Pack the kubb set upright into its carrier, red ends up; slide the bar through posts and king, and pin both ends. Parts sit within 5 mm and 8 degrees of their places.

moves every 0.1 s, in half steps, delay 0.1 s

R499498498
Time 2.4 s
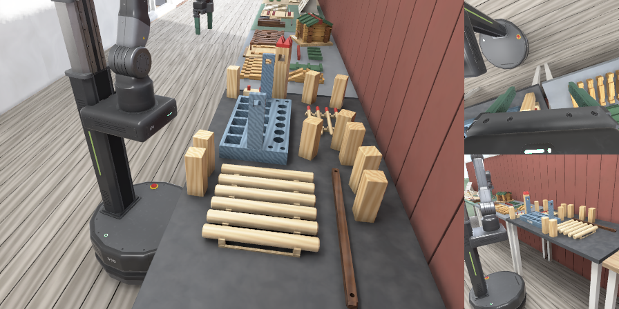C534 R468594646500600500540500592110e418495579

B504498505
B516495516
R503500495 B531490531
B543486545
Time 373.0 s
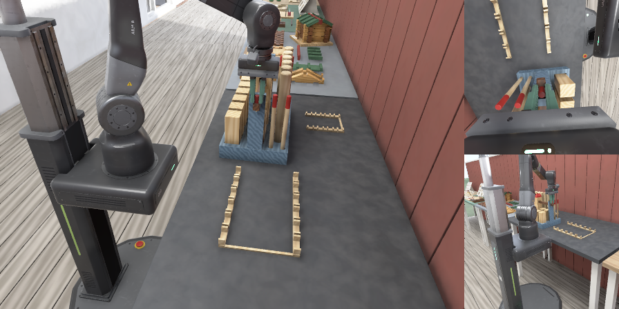C534 R519602472500600500402500519013e442492460

R500498498500500500513
hold
hold
R498500500
R498494500
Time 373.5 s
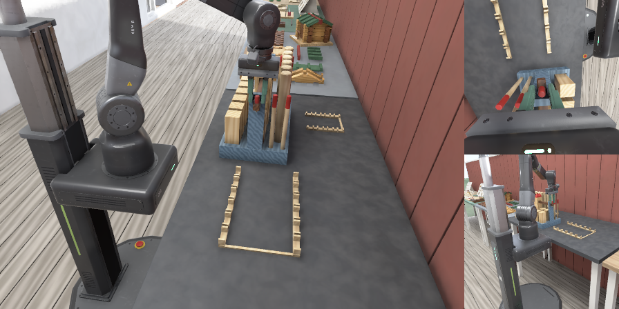C534 R519602472500600500402500519026e442492460

R498486500
R500470500
R500452500
R496446508500504500500
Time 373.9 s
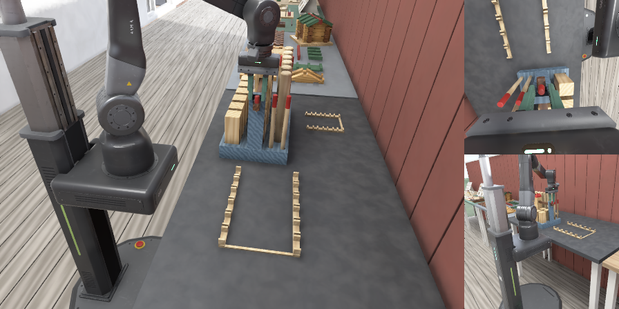C534 R519597472500600500402500519026e439492458

R491450522500512500500
R486464547500520500508
R482478573500526500500
R479492591500530500500
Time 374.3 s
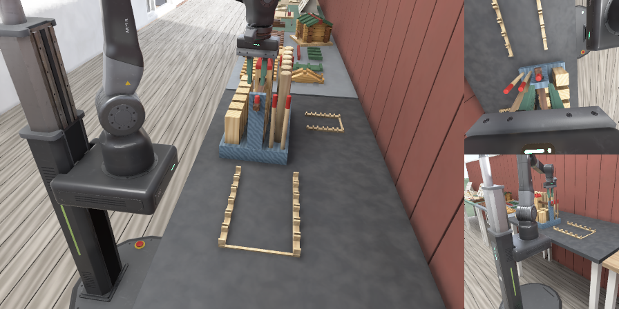C534 R517588480500600500404500529026e435491458

R475502599500534500500
R475510601502536500500
R475514601502538500500
R475518599502538502500
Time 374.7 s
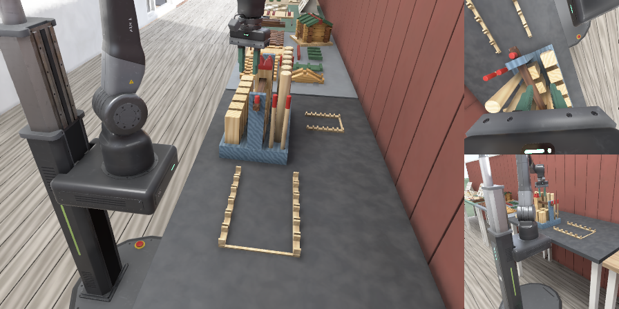C534 R512589501501600500415501553034e437492463

R475520597502538502500
R479520595502538500500
R481518593502538500500
R485518593502538500500
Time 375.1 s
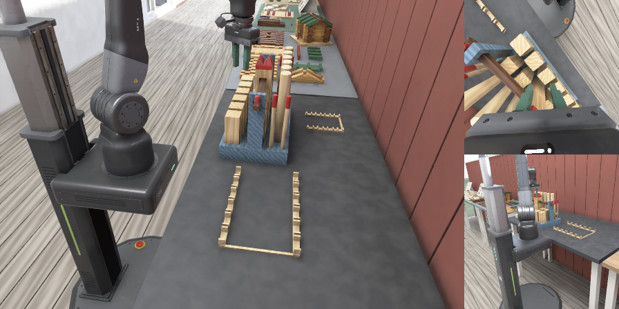C534 R507593522500600500433500574034e441494473

R493518592502536500500
R501518592500536500500
R509516590500538500500
R519514589502538500500
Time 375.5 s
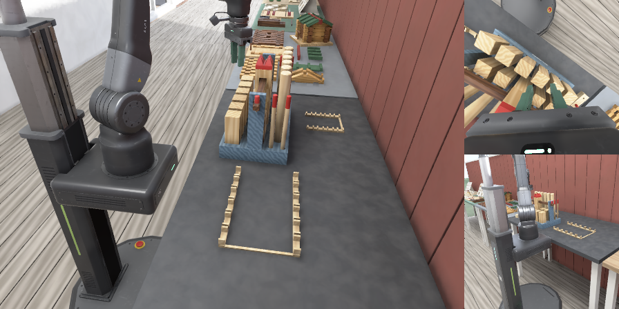C534 R506597542500600499456501590034e447499486

R526510587502536500500
R532508584502536500500
R536510584502538500500
R540512582502538500500
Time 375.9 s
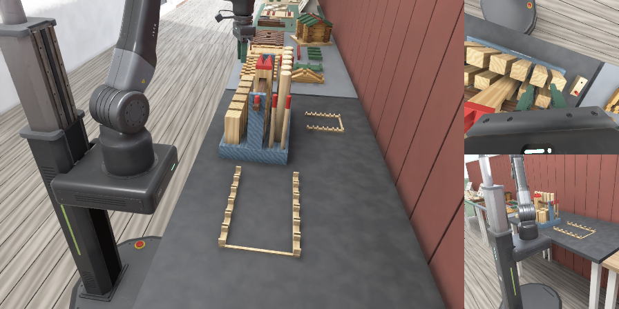C534 R512599562500600500483500598034e454507501

R542514582502536500500
R542520582502536500500
R540526582500538500500
R540536580500538500500
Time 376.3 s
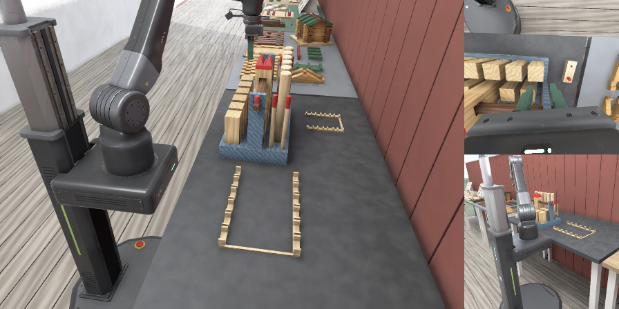C534 R522604582500600500514501599034e463520516

R540544578502536498500
R536554572502536498500
R531564564502534500500
R525574553502532500500
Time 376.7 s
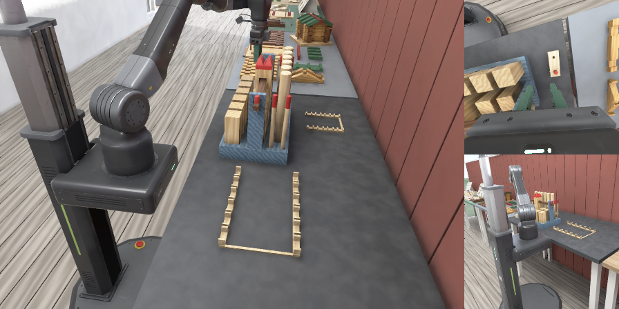C534 R529613597500600500538500593034e470539530

R520582541502532498500
R513580527500528498500
R507572516500524500500
R502556506502516500500
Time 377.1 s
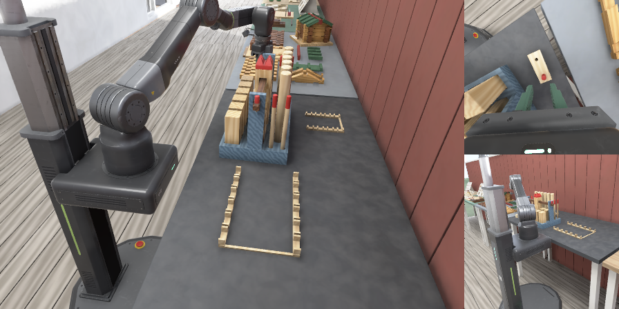C534 R534633605500600499559501581034e474554537

R500536500502508500500
R498518498502504500500
hold
R498498498500500498500
